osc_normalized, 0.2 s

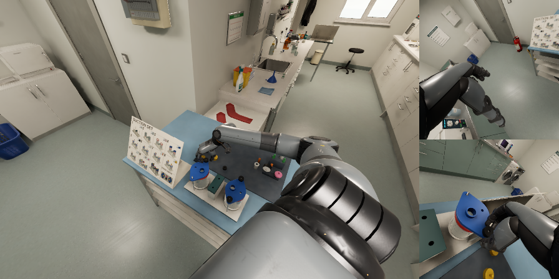R 523 -349 165, 0 -2 -100, 60 80 -2, 32, tips 17 22 124, 26 71 124, 6 71 125, -13 40 66. L 371 482 601, 0 0 -100, -100 0 0, 96, tips 17 13 122, 29 -106 123, 6 -107 125, -18 -107 121. Base. Head -38 45. Camera 114 -50 826, 56 -44 -71, -62 -79 0

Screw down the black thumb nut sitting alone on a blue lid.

[0.002, 0.011, 0.002, 0.021, -0.010, 0.343, 0.33, 0.000, 0.000, 0.000, 0.000, 0.000, 0.000, 0.000, 0.000, 0.000, 0.000, 0.000, 0.000, 0.000, 0.000, 0.000, 0.000, 0.000, 0.000, -1.00, 0.000, 0.000, 0.000, 0.000, 0.000, 0.000, 0.000, 0.000, 0.000, 0.000, 0.000, 0.000, 0.000, 0.000, 0.000, 0.000, 0.000]
